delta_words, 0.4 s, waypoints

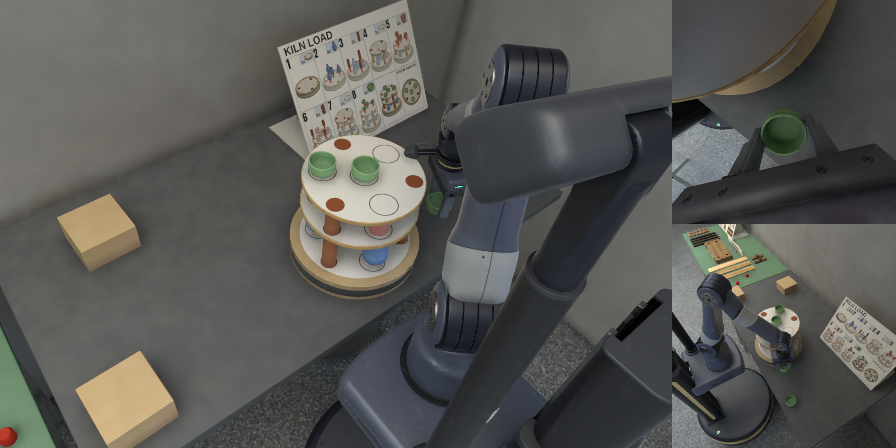R 290 884 842, 0 100 0, -20 0 98, 53. Base. Camera 974, 5 75 65, 100 -7 0

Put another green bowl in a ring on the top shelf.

R left 30 up 146 away 62 tipaway 0 close 6 B500500500
